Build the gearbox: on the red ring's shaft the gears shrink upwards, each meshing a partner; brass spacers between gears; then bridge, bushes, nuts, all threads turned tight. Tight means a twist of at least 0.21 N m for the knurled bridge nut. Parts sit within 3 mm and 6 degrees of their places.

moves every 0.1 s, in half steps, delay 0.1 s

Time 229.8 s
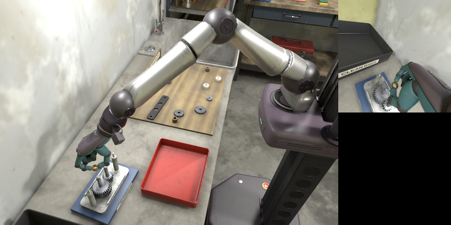C543 R444673372504599483403500476007t518531607i518561608m506545563r490543556l478541551e536584432

hold
hold
hold
R504496504
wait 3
R504512494
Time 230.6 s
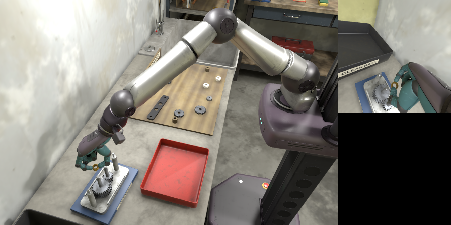C543 R444673372504599483403500476007t518531607i518561608m506545563r490543556l478541551e536584433

R505524488
R505530488
R504526496
R502522502
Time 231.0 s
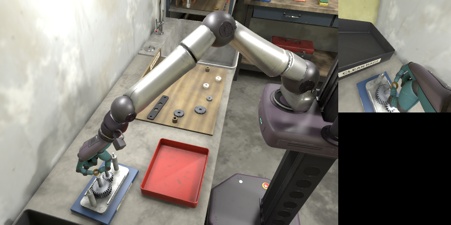C543 R444678370504599483403500476007t518531607i518561608m506545563r490543556l478541551e535586430

R502520502
R502516502
R504512502
R504510502
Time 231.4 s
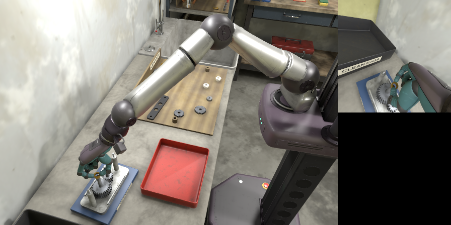C543 R444681370504599483403500476007t518531606i518561608m506545563r490543556l478541551e534587430

R504512502
R502518502
R502526502
R504538502
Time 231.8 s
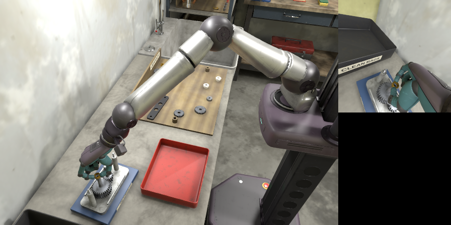C543 R444683370504599483403500476007t518532606i518561608m506545563r490543556l478541551e534589429

R506548502
R504542502t501503499i501496499
R504534502t501502500i500498501
R502526502m500500501r500500501l501500501
